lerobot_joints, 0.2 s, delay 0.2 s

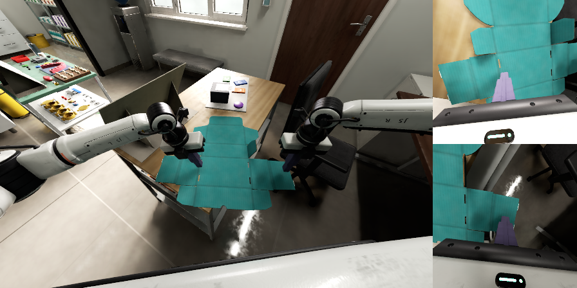R joints 106 63 -125 115 -92 69 -120, 398 -309 854, 0 0 -100, -18 -98 0, 0. L joints 68 27 -79 99 -107 78 -121, 458 21 853, 7 -27 -96, -19 -95 25, 0. Torso joints 368. Base. Head -7 50. Camera 147 -9 1332, 64 -8 -76, -12 -99 0
{"right_j1.pos": 105.7, "right_j2.pos": 62.9, "right_j3.pos": -124.5, "right_j4.pos": 114.7, "right_j5.pos": -92.1, "right_j6.pos": 68.5, "right_j7.pos": -119.7, "right_grip.pos": 0, "left_j1.pos": 68.1, "left_j2.pos": 27.0, "left_j3.pos": -78.9, "left_j4.pos": 98.9, "left_j5.pos": -107.5, "left_j6.pos": 77.5, "left_j7.pos": -121.2, "left_grip.pos": 0, "t1.pos": 367.6, "forward.pos": 0.0, "left.pos": 0.0, "turn_left.pos": 0.0, "pan.pos": -6.9, "tilt.pos": 49.8}

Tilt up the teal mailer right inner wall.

{"right_j1.pos": 105.8, "right_j2.pos": 62.9, "right_j3.pos": -124.5, "right_j4.pos": 114.7, "right_j5.pos": -92.1, "right_j6.pos": 68.5, "right_j7.pos": -119.6, "right_grip.pos": 0, "left_j1.pos": 68.4, "left_j2.pos": 19.4, "left_j3.pos": -80.0, "left_j4.pos": 90.7, "left_j5.pos": -108.6, "left_j6.pos": 76.5, "left_j7.pos": -121.6, "left_grip.pos": 0, "t1.pos": 367.6, "forward.pos": 0.0, "left.pos": 0.0, "turn_left.pos": 0.0, "pan.pos": -6.9, "tilt.pos": 49.8}
